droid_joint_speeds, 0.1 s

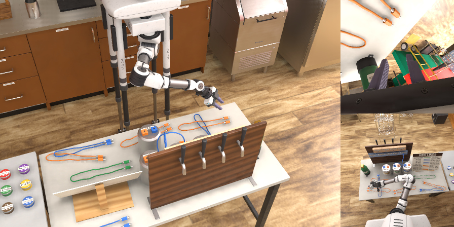R joints 33 102 -110 126 -121 28 -114, 628 315 917, 21 65 -73, -76 57 30, 35. Torso joints 676. Base. Camera 2011 -556 2450, -66 26 -71, 36 93 1

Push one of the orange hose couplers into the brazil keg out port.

[-0.78, -0.03, -0.52, -0.38, -0.16, -0.10, -0.65, 0.68, 0.000, 0.000, 0.000, 0.00]
